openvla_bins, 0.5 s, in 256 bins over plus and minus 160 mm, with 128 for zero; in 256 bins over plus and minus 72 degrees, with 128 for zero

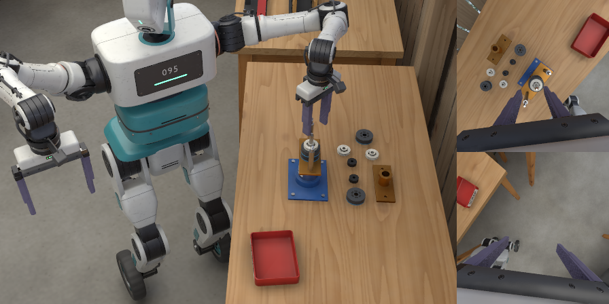R -381 103 1484, 2 71 70, -89 33 -31, 128. L 248 -77 1859, 3 71 71, -76 47 -44, 58. Camera 2301, -2 -71 -70

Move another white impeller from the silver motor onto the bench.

128 128 128 128 128 128 255 123 165 158 128 128 128 115
